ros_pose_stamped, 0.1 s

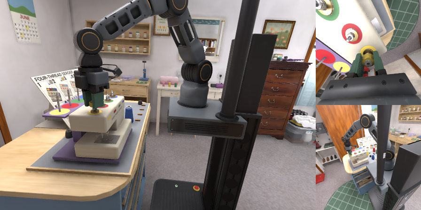R 429 287 236, 0 0 -100, -93 38 0, 27. Base. Camera 179 744 406, 7 -94 -33, -99 -10 5
pose: {position: {x: 0.4288, y: 0.2873, z: 0.2363}, orientation: {x: 0.558, y: -0.830, z: 0.000, w: 0.002}}
gripper: {position: 0.0269}
base: {forward: 0.0000, left: 0.0000, turn_left: 0.000}

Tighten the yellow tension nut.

pose: {position: {x: 0.4287, y: 0.2875, z: 0.2364}, orientation: {x: 0.460, y: -0.888, z: 0.003, w: 0.000}}
gripper: {position: 0.0369}
